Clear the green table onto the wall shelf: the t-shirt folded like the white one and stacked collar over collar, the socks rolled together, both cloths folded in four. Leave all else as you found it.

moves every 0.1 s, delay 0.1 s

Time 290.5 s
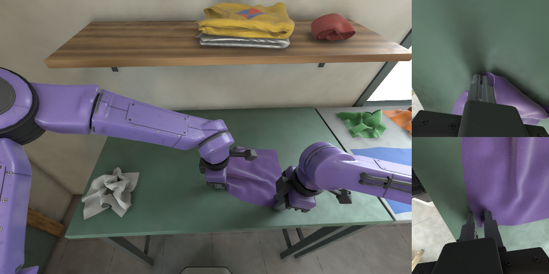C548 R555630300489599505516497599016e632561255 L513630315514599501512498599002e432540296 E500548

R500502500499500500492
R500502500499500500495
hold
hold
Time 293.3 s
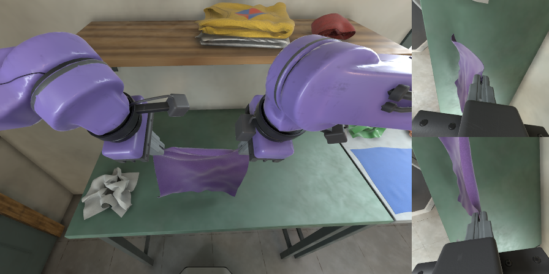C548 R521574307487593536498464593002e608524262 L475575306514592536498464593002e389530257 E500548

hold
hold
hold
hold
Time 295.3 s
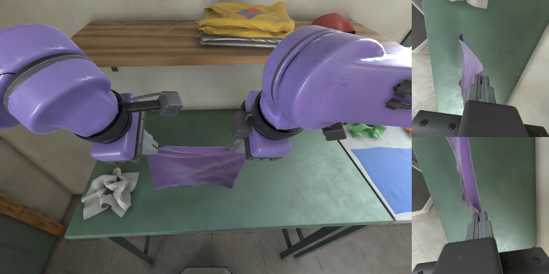C548 R520573307487592537497463593002e608524261 L474573305513592537497463593002e388531257 E500548

hold
hold
hold
hold
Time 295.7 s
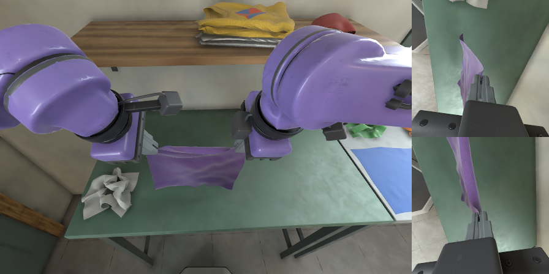C548 R520573307487592537497463593002e608524261 L474573305513592537497463593002e388531257 E500548

hold
hold
hold
hold
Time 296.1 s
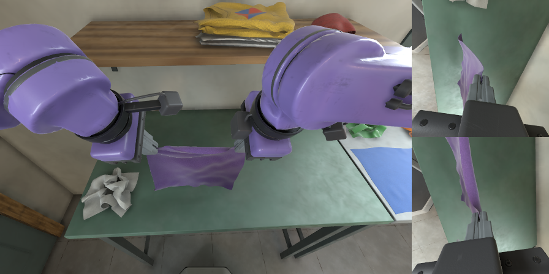C548 R520573307487592537497463593002e608524261 L474573305513592537497463593002e388531257 E500548

hold
hold
hold
hold
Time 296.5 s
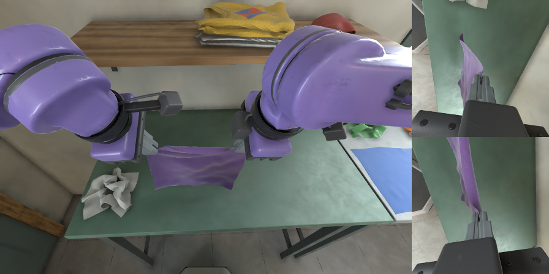C548 R520573307487592537497463593002e608524261 L474573305513592537497463593002e388531257 E500548

hold
R500501500 L500501500
R500506502 L500506502
R500513505 L499512504e497509509
R500521508 L499520508e496512513
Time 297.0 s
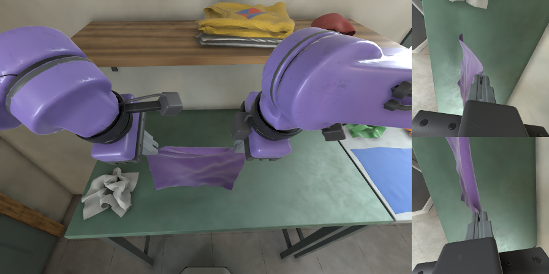C548 R520575307487592537497463593002e607524262 L474575306513592537497463593002e388531258 E500548

R500527512 L499526511
R500530515 L499530515
R501531518e500511517 L499531518
R501530520 L499530520
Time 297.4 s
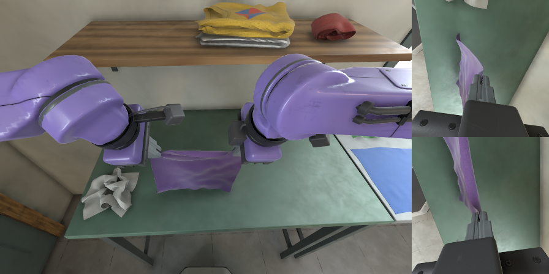C548 R520583311487592537497463593002e607526266 L474583310513592537497463593002e388535262 E500548

R500530522 L499529522
R500528524 L499528524e504504511
R499527526 L499528525e505503512
R500527526 L499527526e505503512
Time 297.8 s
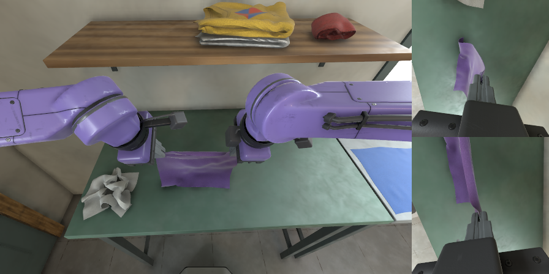C549 R520592319487592536497463593002e606529272 L473592317513592537497463593002e389537266 E500548

R500527526 L499527526
R500527526 L499526526
R500526527 L499526526
R499525527 L499525527
